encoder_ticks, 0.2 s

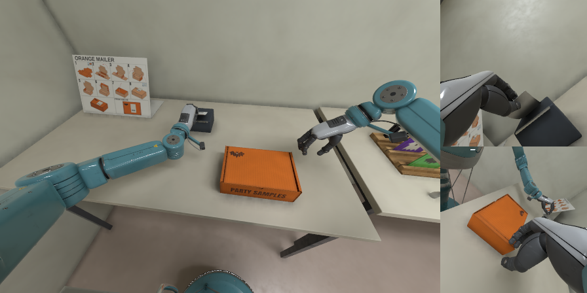R joints 73 51 -50 82 103 -87 -61, 534 -278 127, 0 0 -100, 5 100 0, 34, tips 15 22 124, 21 71 126, 4 72 125. L joints 65 35 -75 89 -37 -51 100, 714 162 124, 82 -3 -57, -57 2 -82, 0, tips 15 -45 123, 20 -55 125, 3 -54 125. Torso joints 228. Base. Head 5 47. Camera 181 7 501, 68 6 -73, 9 -100 0
2880,2630,1478,2985,3218,1062,1352,34,15,22,124,21,71,126,4,72,125,2790,2441,1197,3064,1622,1470,3191,0,15,-45,123,20,-55,125,3,-54,125,228,0,0,2048,2104,2582

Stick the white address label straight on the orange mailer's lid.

2879,2630,1478,2984,3217,1063,1351,34,15,22,125,21,71,126,4,72,124,2838,2463,1200,3119,1705,1451,3129,0,18,-64,114,20,-40,118,5,-46,121,229,0,0,2048,2104,2582
